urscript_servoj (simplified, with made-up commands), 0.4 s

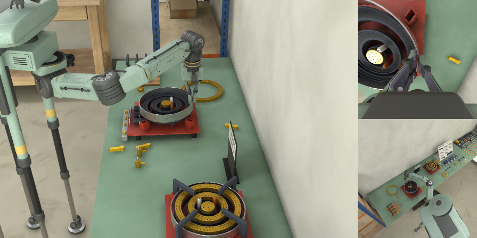R joints 35 104 -79 84 104 -102 -53, 774 87 117, 0 0 -100, 97 25 0, 4. Torso joints 618. Base. Camera 1028 -1371 1005, -17 81 -56, 98 20 -1
servoj([0.6041, 1.8214, -1.3873, 1.4627, 1.8093, -1.7742, -0.9181])
rq_move(247)
set_torso([0.618])
set_base([0.000, 0.000, 0.0000])

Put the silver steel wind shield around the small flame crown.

servoj([0.6036, 1.8061, -1.3952, 1.4681, 1.8013, -1.7717, -0.9156])
rq_move(254)
